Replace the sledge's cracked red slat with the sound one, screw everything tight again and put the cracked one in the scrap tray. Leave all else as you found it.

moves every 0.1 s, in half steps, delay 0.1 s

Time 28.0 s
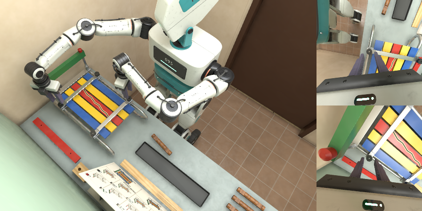C561 R368770404500600500598500480040e414699463 L461767415501600500462500407039e513711362

hold
hold
hold
R500520500500510500496 L500520500500486500496
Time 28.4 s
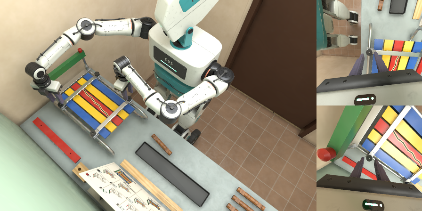C561 R368770404500600500598500480040e414699463 L461770415500600500454500411039e513713361

R500540500500520500500 L500540500500476500500
R500546500500516500500 L500544500500480500500
R500540500500508500500 L500538500500490500506
R500522500500504500500 L500522500
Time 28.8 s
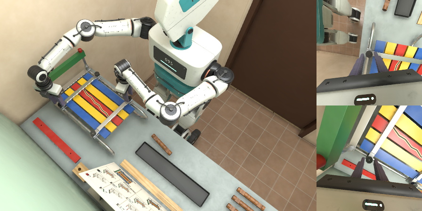C561 R368775404500600500596500471036e413702464 L461775415500600500464500407039e513717361

R500508500 L500508500
hold
R500500500500500500484 L500500500500500500484
hold
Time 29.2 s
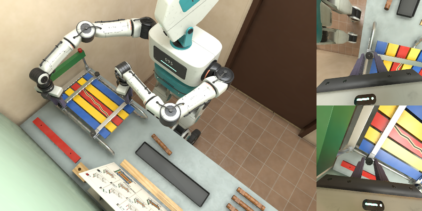C561 R368780404500600500595500469036e413703464 L461780415500600500466500406035e513718361

hold
hold
hold
hold
R500500500500492500500 L500500500500492500490
